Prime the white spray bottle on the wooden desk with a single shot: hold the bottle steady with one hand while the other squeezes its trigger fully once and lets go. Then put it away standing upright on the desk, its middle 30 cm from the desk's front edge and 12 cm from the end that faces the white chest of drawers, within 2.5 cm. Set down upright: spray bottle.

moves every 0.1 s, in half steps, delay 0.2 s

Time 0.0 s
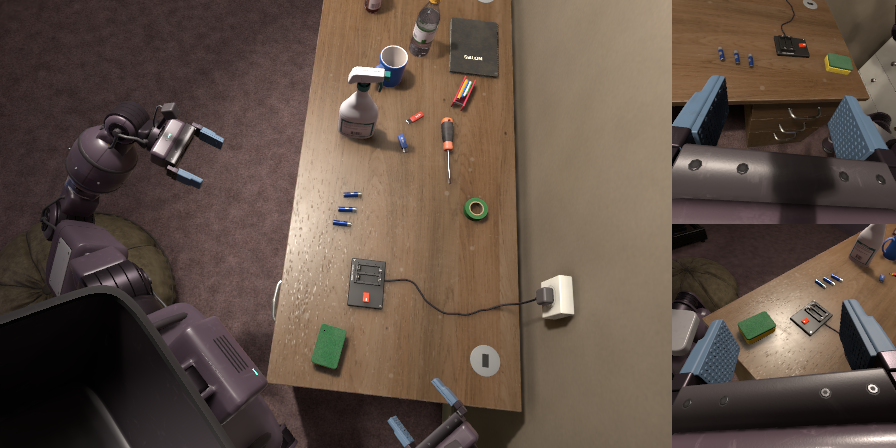C571 R545713238443523579573469561094e548770152 L447719356588531465466492406094e352764339

hold
L506496504500500502500
L518488512502502506500
L534476522502502512500
L548466532504504518500
L560456542506504524500
L572452550508506530500
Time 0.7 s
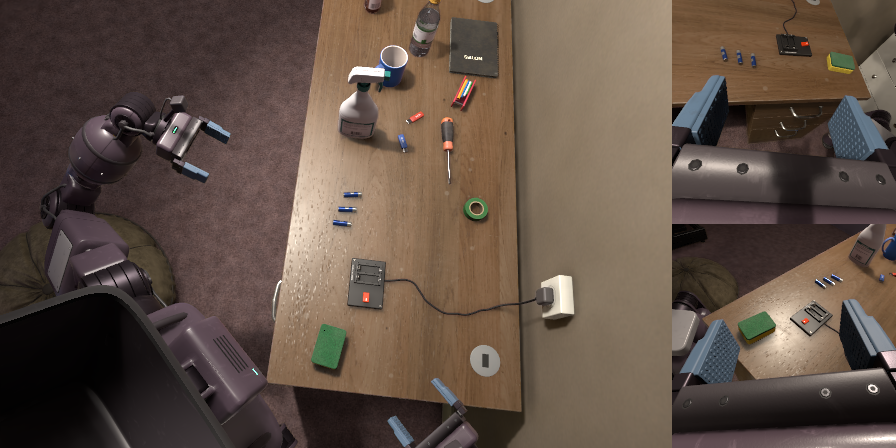C571 R545713238443524579573469561094e548770152 L451716359586536464465491407094e353759344

L578452556508506534500
L580456558510508536500
L576464558510506534500
L570474556510506530500
L564484554508504524500
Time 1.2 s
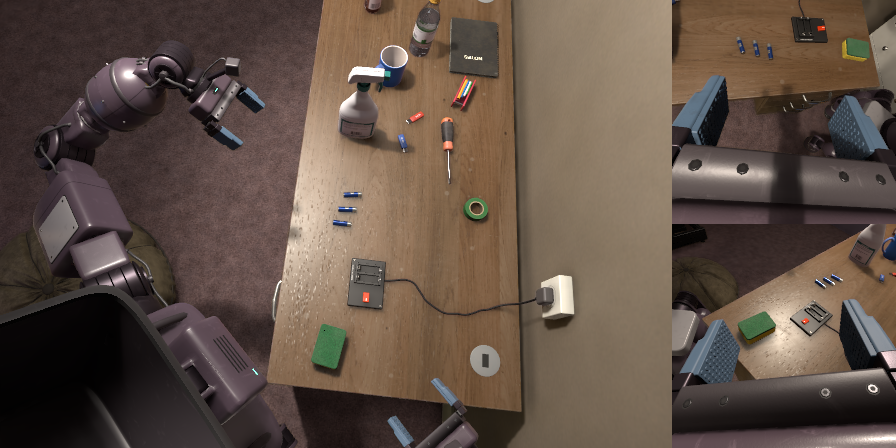C571 R545713238443524579573469561094e548770152 L469705372570561463462488408094e364726367

L562502558
L560522560
L550544560500496488500
L538558552496492474500
L524572544494490464500
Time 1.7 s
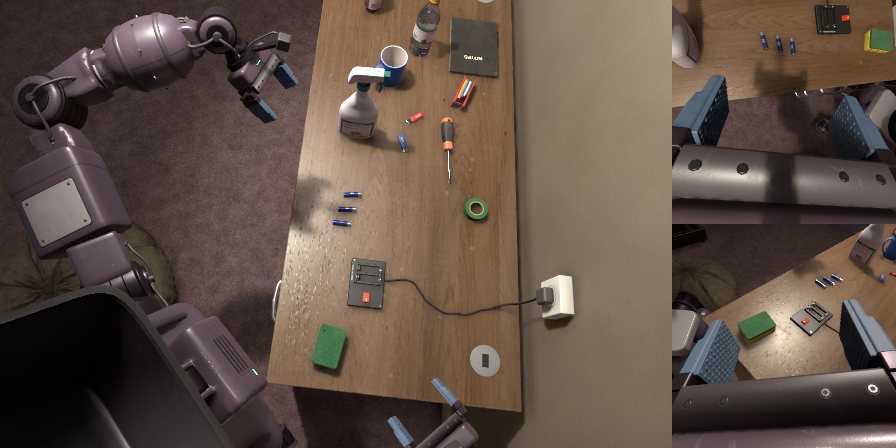C571 R545713238443524579573469561094e548770152 L484705387560572465462487408094e376688371

L514576538492488462500
L510574532494488464500
L508572532496488464500e480576510
L510578534498488468500e486604510
L512586536498486472500
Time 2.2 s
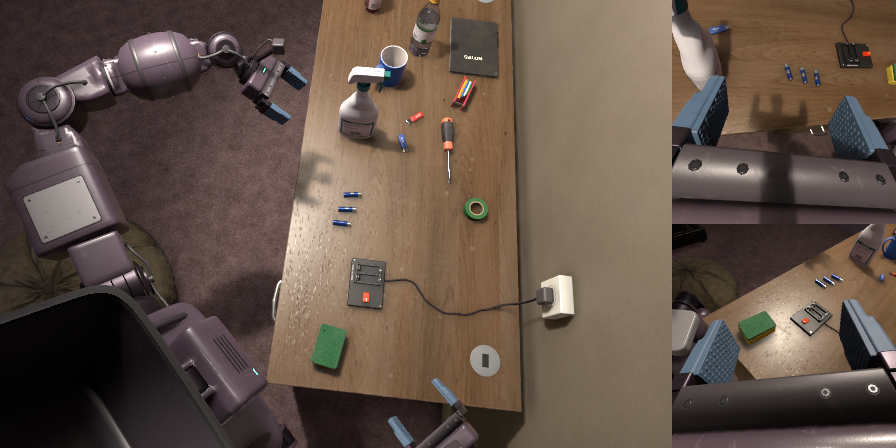C571 R545713238443524579573469561094e548770152 L489722397581550468467493406094e376691371

L520590542500486478500
L526588548502486486500
L538588556504486496500
L550584564504486506500
L556568562504488512500
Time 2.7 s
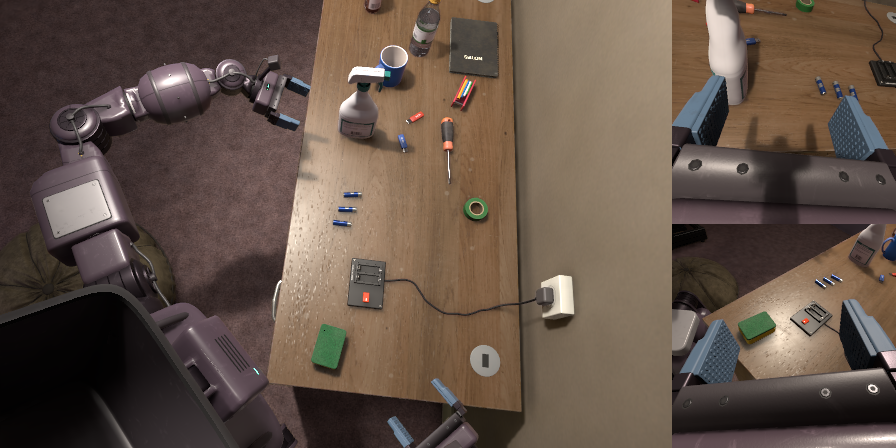C571 R545713238443524579572469561094e549770152 L494744407592533477477498403094e376718374

L554548556504488516500
L544532546502490514500
L534520536502494510500
L518510522502496506500
L508504510
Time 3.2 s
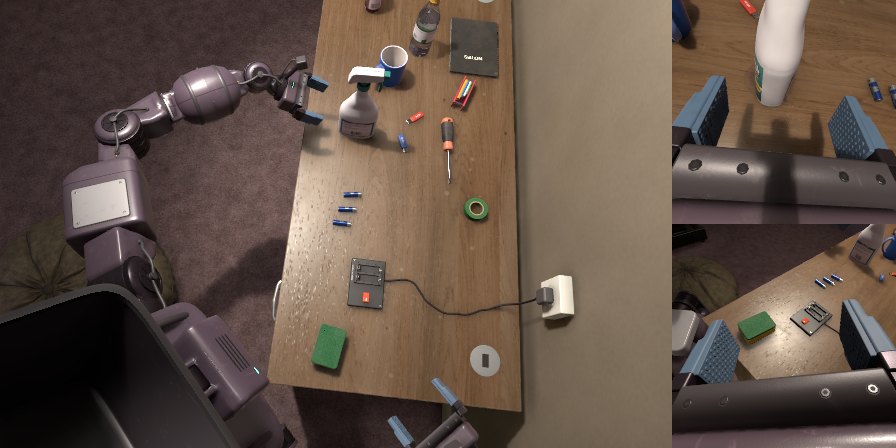C571 R545713238443524579572469561094e548770152 L507757420590542487485500401094e392728378

hold
hold
hold
hold
hold
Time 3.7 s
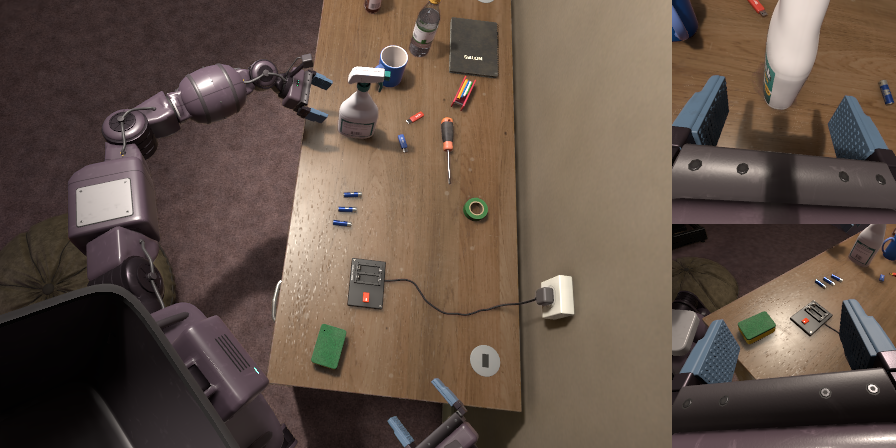C571 R545713238443524579573469561094e548770152 L509758422589544488487500401094e396729379

L498498500
hold
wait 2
L502502500
L510506498
L522512496500502500500
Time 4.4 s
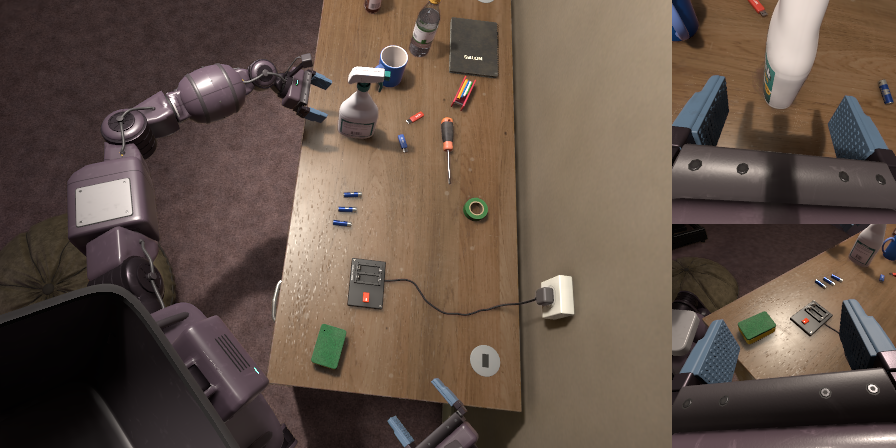C571 R545713238443523579572469561094e548771152 L509758422589544488487500401094e396729379

L540520492500504502500
L554526488500504502500
L560528486500504500500
L558530488
L550526490
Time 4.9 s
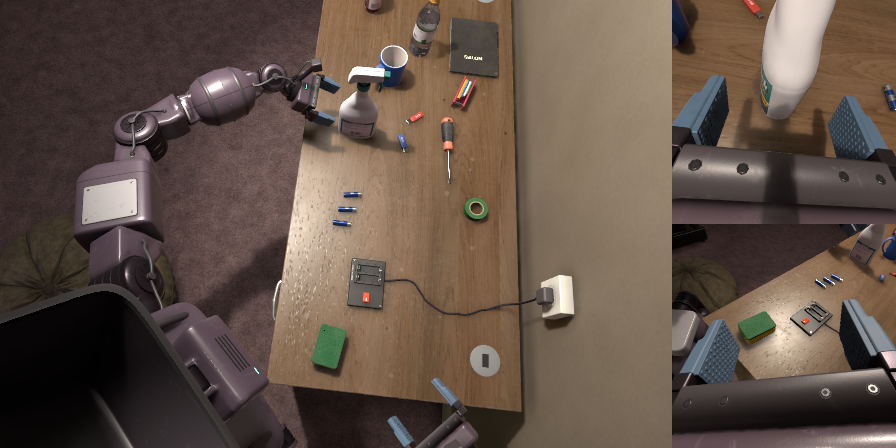C571 R545713238443524579572469561094e548770152 L516762420589544486485500401094e403733379

L542522492500500500486
L530514494
L520512496500500500460
L512506498500500500460
L506504500500500502460
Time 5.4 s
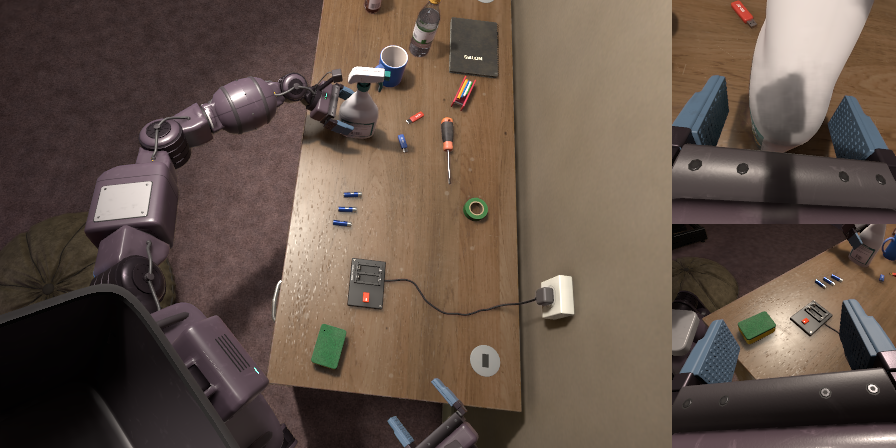C571 R545713238443524579572469561094e548770152 L528768418589544485483500401094e414738378

L502502500500500502469
L500500500500500500500
L500500500
hold
hold
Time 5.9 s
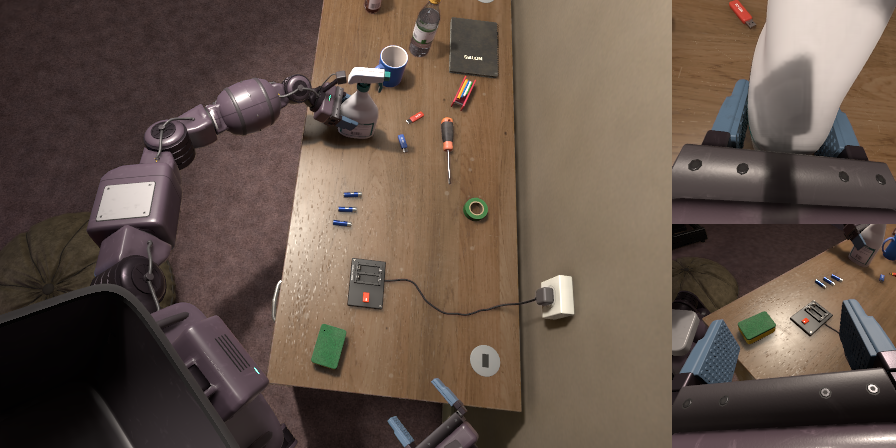C571 R545713238443524579572469561094e548770152 L529769417588545485483500401056e416739378

L500500500500500500504
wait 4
L502500500
hold
hold
R500498514498504502500 L502486498
R498494532496508502500 L502470496
R496488554492514504500 L502442490
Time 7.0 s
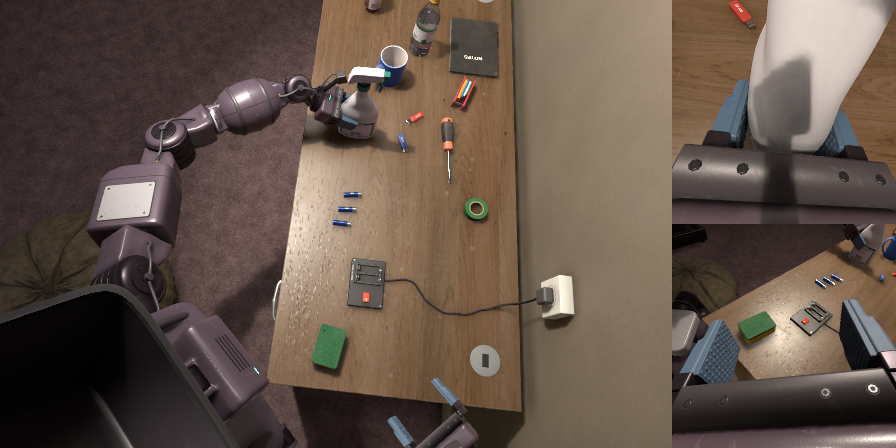C571 R545713238443523579573469561094e548771152 L530769418588545485483500401056e416739378

R494484570490520506500 L502424480
R496482590488526508500 L504422454
R496482604486530508500e558432534 L510436428500500498500
R496482608484532508500e564422548 L514454406
R494480608486532508500 L514472396500498498500
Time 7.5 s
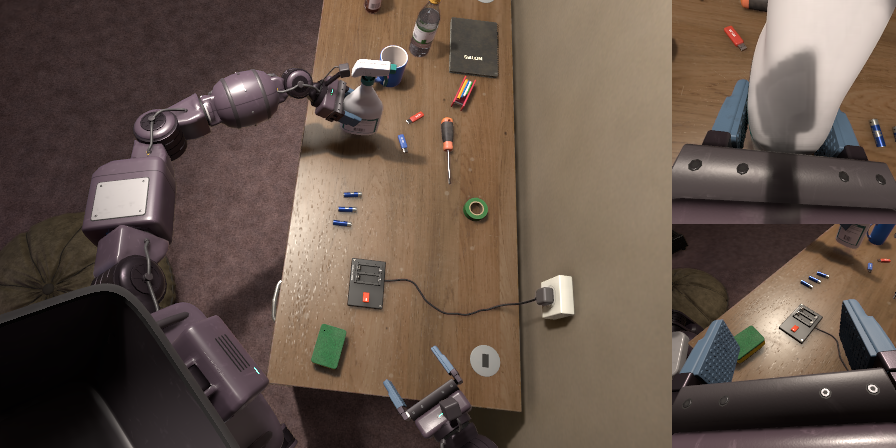C571 R544710255455528585583478551094e557762155 L531755411588545485484500401056e412731380

R496484610486532510500 L514492392
R500484610486532510500 L516496392
R498482604486530510500 L514490394500500498500
R496482600486530508500 L514490396500498498500
R496488598486528508500 L514496404
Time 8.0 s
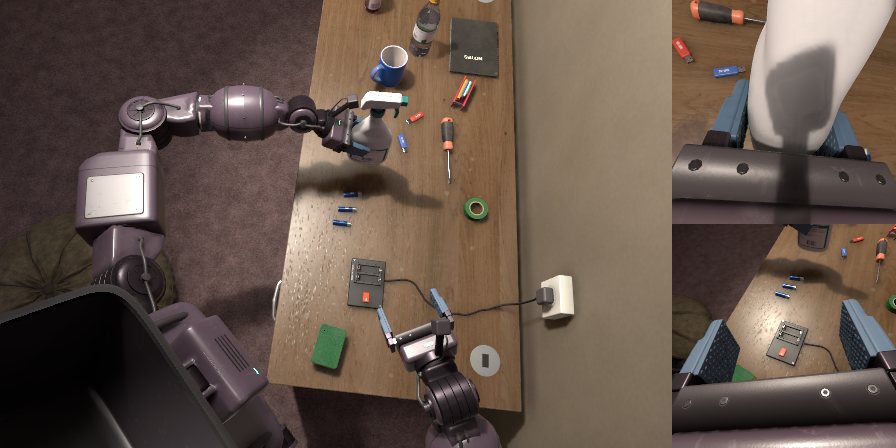C571 R543706283475536590595490530094e573743172 L534750386589545487485500401056e408721381

R498490594486526508500 L514498408
R498490592486526508500 L510496410498500500500e516544496
R498490598486528508500 L512496404498498500500e520562494
R498494600486530508500 L512498404e526564492
R500500594488528508500 L512496410e532552492
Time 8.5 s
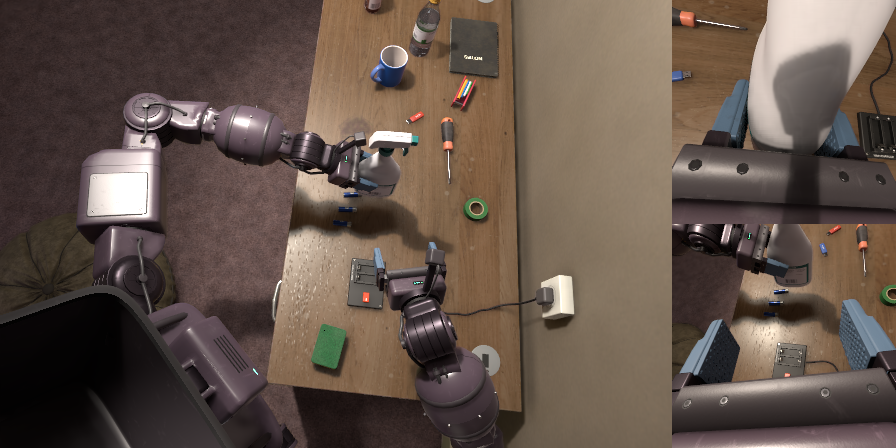C571 R543702306493546589600500508094e578734201 L538749362589545488486500401056e411718381

R502502576490522506500 L508496426500498498500e528544492
R502504554492516504500 L506496448e522530492
R502504534494510502500 L504498468
R500502516 L502498484
L500498494
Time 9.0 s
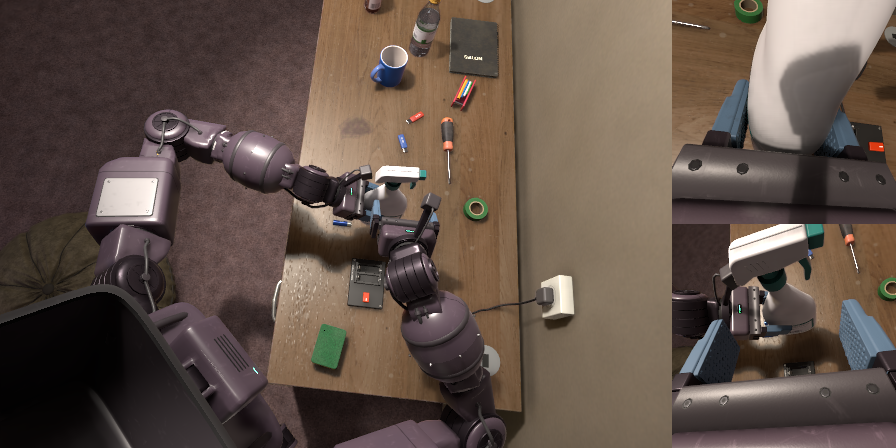C571 R544703326507554584599505489094e575728224 L540749343589544490488500401056e418731380

hold
hold
hold
hold
R502514506500500500485
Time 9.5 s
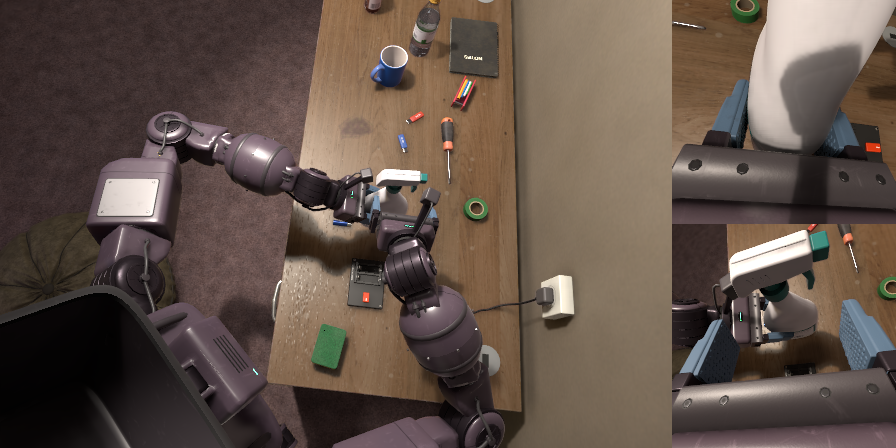C571 R543703327507554584599505488094e575728226 L541749342589544489488500401056e419732379

R502526512502498502500
R504544526502496502500
R506550536504494500500
R504550544502494500500
R506540542
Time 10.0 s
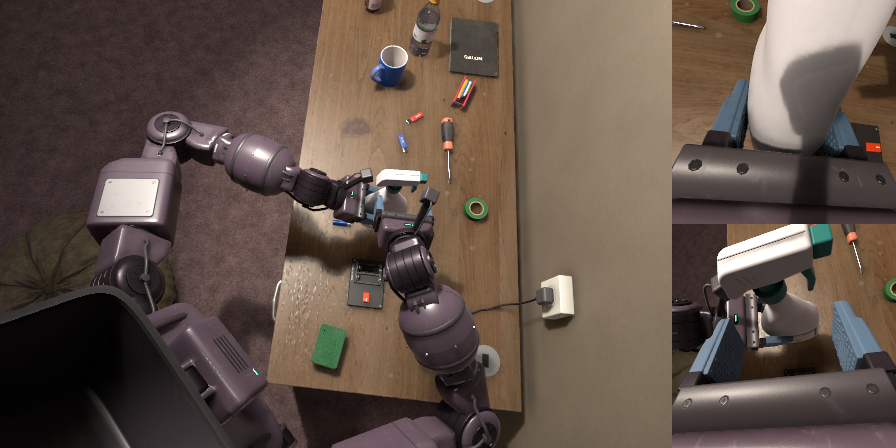C571 R544709330505554584599506490079e574731226 L541749342589544489488500401056e419732379

R504528538
R502518532
R500510526
R500506520500500500485
hold
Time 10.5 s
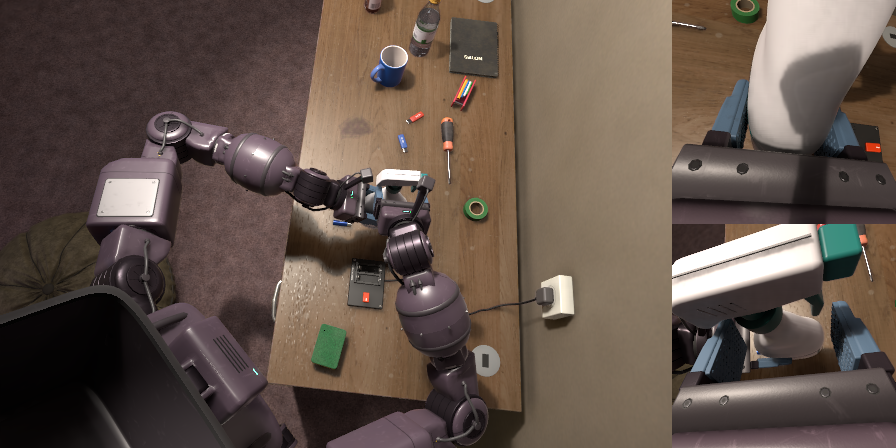C571 R545717340504553585599506492079e571736230 L541749342589544489488500401056e419732379

R498498502502500500473
R496498500
R494498500500500500480
R498500500
R500498500
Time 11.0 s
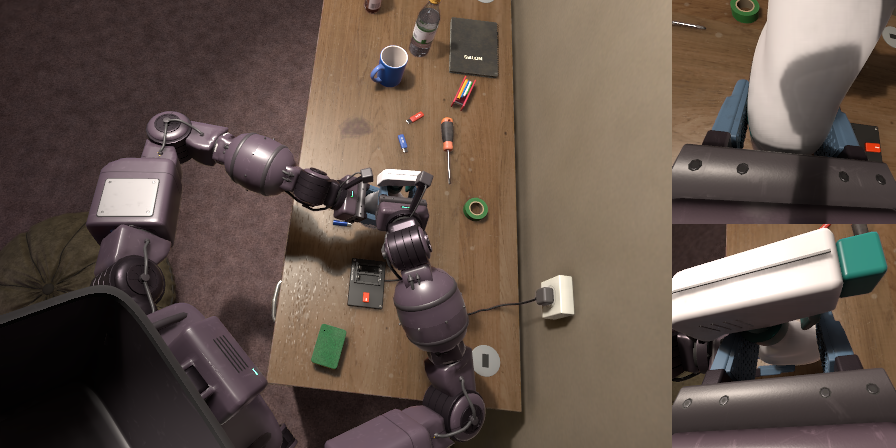C571 R545717342503553585599507492051e570736232 L541749342589544489488500401056e419732379

R500496500
R500496500500500496493
R500496498500500496504
hold
hold
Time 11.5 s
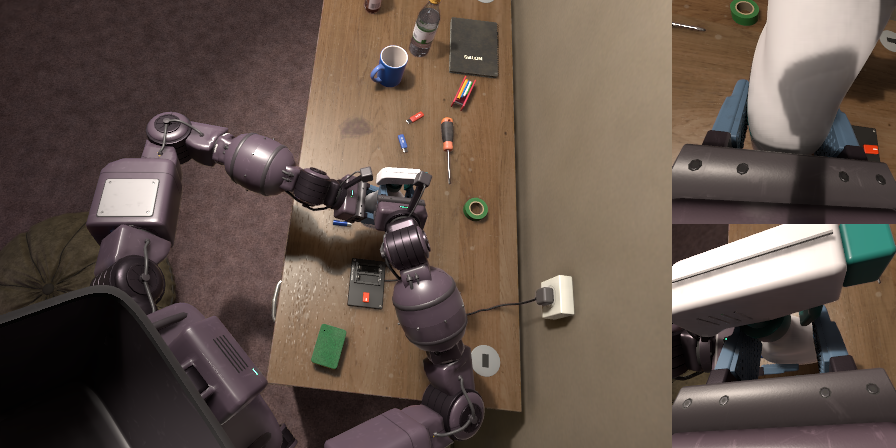C571 R544718342502553585599508493048e569737233 L541749342589543489488499401056e419732379

hold
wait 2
R504496502500502496510
R504496502498502496532
R502496502
R502498500
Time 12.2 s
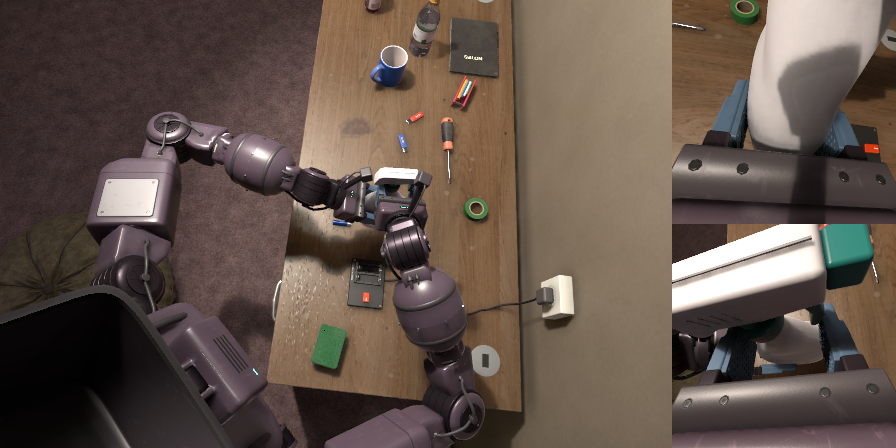C571 R544718342503553585599507492066e569737232 L541749342589544489488499401056e418732379

R506498498500500498500
hold
R504498498
R500498494
R498496482
